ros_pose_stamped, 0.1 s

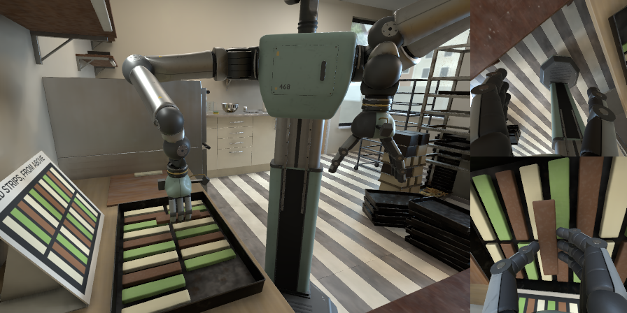R 373 -344 75, -12 -8 -99, 80 59 -14, 28, tips 0 -24 145, 23 21 146, 0 22 146, -23 22 146. L 361 174 276, 0 0 -100, 0 -100 0, 126, tips 0 76 145, 23 -74 147, 0 -74 147, -23 -74 147. Base. Camera 1014 14 472, -93 -25 -27, -27 96 2
right_pose: {position: {x: 0.3730, y: -0.3444, z: 0.0748}, orientation: {x: -0.449, y: -0.891, z: 0.064, w: 0.033}}
right_gripper: {position: 0.0280}
right_thumb: {thumb_x: 0.0000, thumb_y: -0.0241, thumb_z: 0.1448}
right_index: {index_x: 0.0230, index_y: 0.0213, index_z: 0.1464}
right_middle: {middle_x: 0.0000, middle_y: 0.0217, middle_z: 0.1463}
right_ring: {ring_x: -0.0230, ring_y: 0.0217, ring_z: 0.1463}
left_pose: {position: {x: 0.3606, y: 0.1739, z: 0.2759}, orientation: {x: -1.000, y: 0.000, z: 0.001, w: 0.001}}
left_gripper: {position: 0.1261}
left_thumb: {thumb_x: 0.0000, thumb_y: 0.0757, thumb_z: 0.1449}
left_index: {index_x: 0.0230, index_y: -0.0740, index_z: 0.1466}
left_middle: {middle_x: 0.0000, middle_y: -0.0740, middle_z: 0.1466}
left_ring: {ring_x: -0.0230, ring_y: -0.0740, ring_z: 0.1466}
base: {forward: 0.0000, left: 0.0000, turn_left: 0.000}

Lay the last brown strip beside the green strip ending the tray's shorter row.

right_pose: {position: {x: 0.4052, y: -0.3036, z: 0.0749}, orientation: {x: -0.445, y: -0.892, z: 0.072, w: 0.036}}
right_gripper: {position: 0.0133}
right_thumb: {thumb_x: 0.0000, thumb_y: -0.0211, thumb_z: 0.1442}
right_index: {index_x: 0.0230, index_y: 0.0190, index_z: 0.1458}
right_middle: {middle_x: 0.0000, middle_y: 0.0211, middle_z: 0.1456}
right_ring: {ring_x: -0.0230, ring_y: 0.0203, ring_z: 0.1458}
left_pose: {position: {x: 0.3606, y: 0.1739, z: 0.2759}, orientation: {x: -1.000, y: 0.000, z: 0.002, w: 0.001}}
base: {forward: 0.0001, left: 0.0000, turn_left: 0.000}
